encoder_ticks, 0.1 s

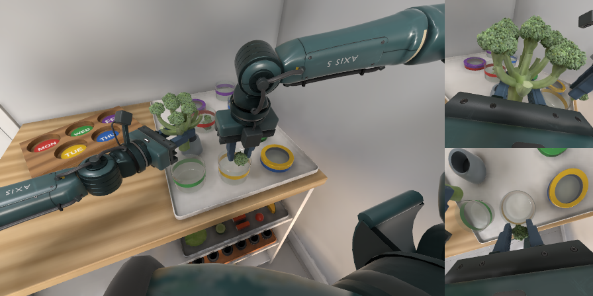R joints 121 50 -114 127 -82 76 80, 383 -181 952, 15 0 -99, -12 -99 -2, 31. L joints 74 33 -94 109 -21 -17 -84, 499 -82 966, 50 -86 -10, -86 -50 0, 33. Torso joints 331. Base. Head -21 43. Camera 106 -30 1264, 68 -27 -68, -37 -93 0
3429,2617,747,3492,1110,2913,2957,31,2892,2426,981,3285,1807,1853,1095,33,331,0,0,2048,1804,2540

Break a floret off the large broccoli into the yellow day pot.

3423,2614,745,3482,1106,2911,2951,21,2892,2426,981,3285,1807,1853,1095,20,331,0,0,2048,1804,2540
